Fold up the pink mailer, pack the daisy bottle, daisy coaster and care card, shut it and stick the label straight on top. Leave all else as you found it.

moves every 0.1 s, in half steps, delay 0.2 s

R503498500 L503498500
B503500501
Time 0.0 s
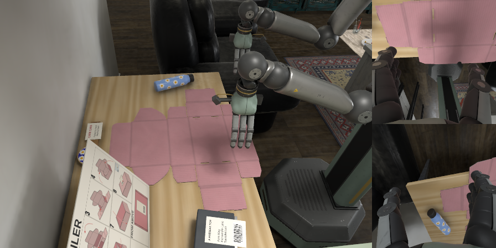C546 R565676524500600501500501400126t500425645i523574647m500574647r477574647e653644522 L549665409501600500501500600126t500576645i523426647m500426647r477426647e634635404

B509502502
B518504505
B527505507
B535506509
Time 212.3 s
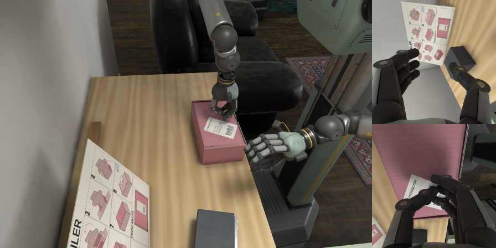C546 R539678443504600500598496518001t500494642i523508645m500513647r477506645e515576506 L556662372409530470531595502054t500537645i523465647m500465647r477465647e671616346

R463468593490500499500r500510500e514466627
R462472595492500497500e527474631
R463470593492500497500m500503500e540476633
R465468595490500499500e552474626
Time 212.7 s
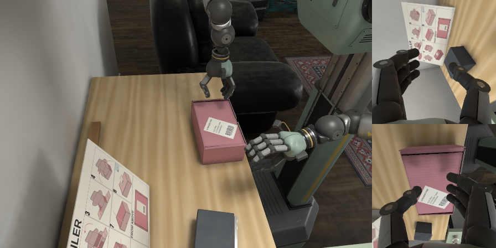C546 R532668460501600494598500518049t500466645i523533647m500533647r477533646e516568530 L556662373409530470531595502054t500537645i523465647m500465647r477465647e671616346

R465470595490500499500
R463470593490500499500
R472476574493500499500
R489490534
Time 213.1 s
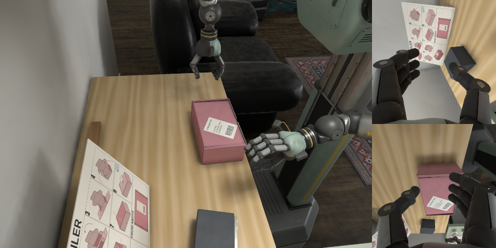C546 R524661481502599486598500518054t500463645i523536646m500535647r477535647e527562558 L556662372409530470531595502054t500537645i523465647m500465647r477465647e671616346

hold
hold
hold
hold
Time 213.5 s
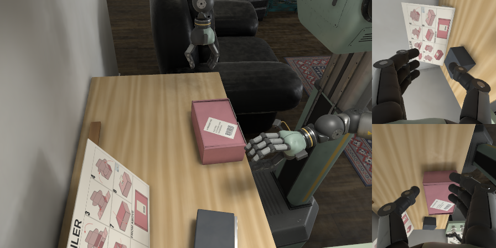C546 R520658491503598482598500519054t500463645i523536646m500535647r477535647e535561568 L556662373409530470531595501054t500537645i523465647m500465647r477465647e671616346

hold
R503500503
hold
hold
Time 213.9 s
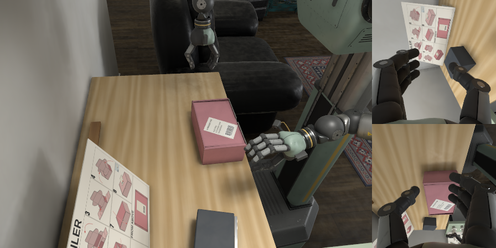C546 R520658490503598483598500518054t500463645i523536646m500535647r477535647e535561568 L556662373409530470531595502054t500537645i523465647m500465647r477465647e671616346

hold
R517518463507502499500 L499504535501514490500t500496500i500504500m500503500r500504500
R531536426516502496500 L496508569501526482500t500495500i500505500m500505500r500505500
R537544409518502496500e421522367 L493512578501530479500t500495500i500505500r500505500
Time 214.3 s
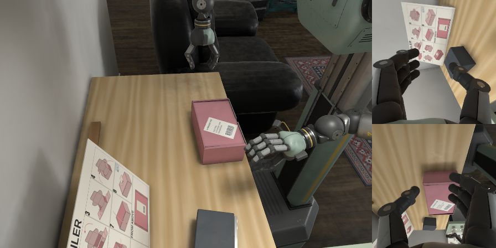C546 R521659490503599484598500518054t500463645i523536646m500535647r477535647e535561568 L556662374409531471532595501054t500537645i523465647m500465647r477465647e671616346

R537546412518502496500e435522361 L493512578503532477500t500495500i500505500m500505500r500505500
R534550424516502499500 L496510581503532477500i500502500m500502500r500502500
R531554435511500500500 L496510583503532477500t500490498i500505499m500505499r500505499
R527560453506500500500 L496510586503532477500t500499500i500501500m500501500r500501500
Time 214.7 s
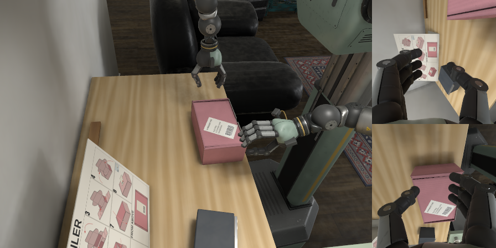C546 R528669471507600497598494516054t500463645i523536646m500535647r477535647e519566542 L554665391412546493547588494044t500532645i523471647m500470647r477470647e668616344

R517560469 L494510585503532477500t500499500m500501500
R508548486 L492514585503530477500t500502500
R503532497 L493522581503528480500t500501500
R501522501 L497540568503520486500
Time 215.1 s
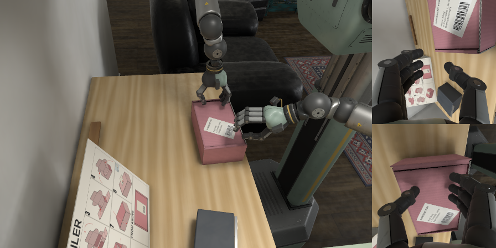C546 R532682461507600502599493516054t500463645i523536646m500535647r477535647e516575524 L553668410422561513559579483039t500528645i523472647m500472646r477472647e661620343

R503518503 L501556549501510493500
R506518503 L503550528
R506518503t500497501 L499532510
Rt500496502 L499520501
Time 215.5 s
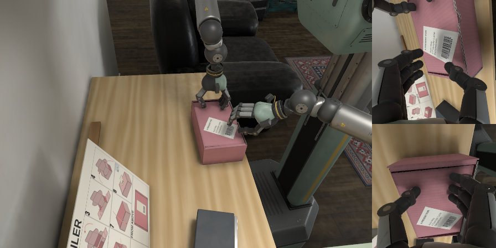C546 R532685461504600501599496515052t500465644i523536646m500535647r477535647e516578523 L552678423430567523563574476039t500529645i523472647m500472646r477472647e654627347

L497514500
L500506500e492498494
Rt500494503 Le493496493
hold
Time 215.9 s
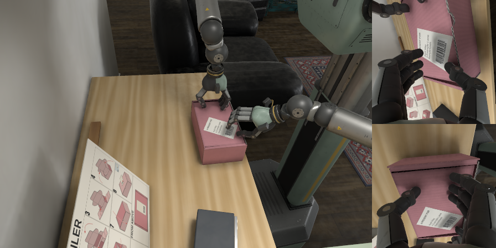C546 R532685461503600501599497515052t500466643i523536646m500535647r477535647e516578523 L552682424430567523563574477039t500529645i523472647m500472646r477472647e654628349

Rt500493503
Rt500492503
hold
Rt500492503
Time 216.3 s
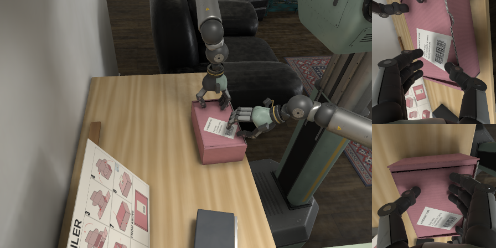C546 R532685461503600500599497515052t500465644i523536646m500535647r477535647e516578523 L552683424430567523563574477039t500529645i523472647m500472646r477472647e653628348

Rt500491502 L499500499
Rt500491502
hold
Rt500490502
hold
Rt500490502
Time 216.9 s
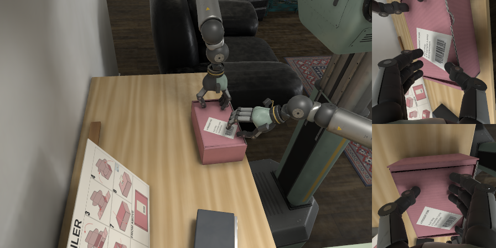C546 R532685461503600500599497515053t500465645i523536646m500535647r477535647e516578523 L552683423430567523563574477039t500529645i523472647m500472646r477472647e653628348

Rt500489502
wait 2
Rt500489502 L499502501
L499506501
Rt500488502 L496504501
L492502503t500502501
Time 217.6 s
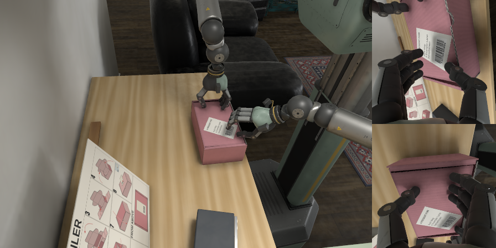C546 R532685461503600500599497515053t500464645i523536646m500535647r477535647e516578523 L552683424429567523563574477039t500529644i523472647m500472646r477472647e653628348

L486502506
L486502506
L490502504t500503501
Lt500504501
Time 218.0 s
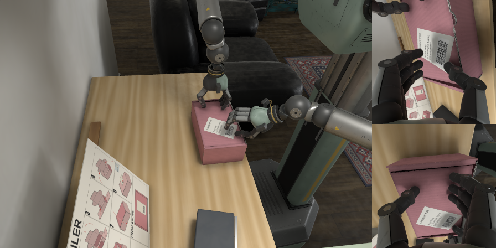C546 R532685461503600500599497515054t500463645i523536646m500535647r477535647e516578523 L550683424430567523563574477038t500528644i523472647m500472646r477472647e652629348

hold
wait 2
L490504504
Rt500490501 L486502506t500504502
hold
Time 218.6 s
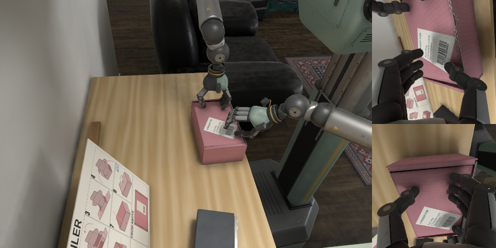C546 R533685461503600501599497515055t500463645i523536646m500535647r477535647e516578523 L550683424430568523563574476039t500529644i523472647m500472646r477472647e651629349

L487504504
hold
Rt500492502
Lt500501501
